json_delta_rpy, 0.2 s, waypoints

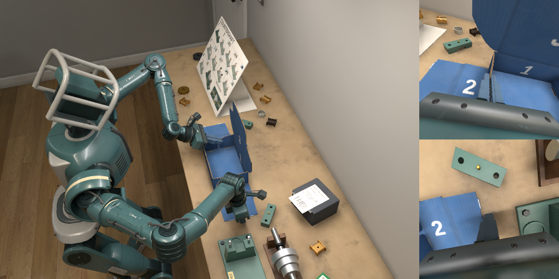R 497 -267 16, 14 1 -99, -2 -100 -1, 0. L 507 104 46, 87 -2 -50, -2 -100 1, 2. Base. Camera 281 -1058 1203, 11 71 -69, 97 -22 -7

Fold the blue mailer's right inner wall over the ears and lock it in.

{"right": {"position": {"x": 1.2, "y": 0.5, "z": -6.4}, "rotation": {"roll": -0.1, "pitch": -0.1, "yaw": 0.3}}, "left": {"position": {"x": 0.7, "y": 0.0, "z": -0.9}, "rotation": {"roll": -0.2, "pitch": 0.2, "yaw": 0.0}, "grip": 0.00}, "base": {"forward": 0.1, "left": 0.0, "turn_left": 0.0}}
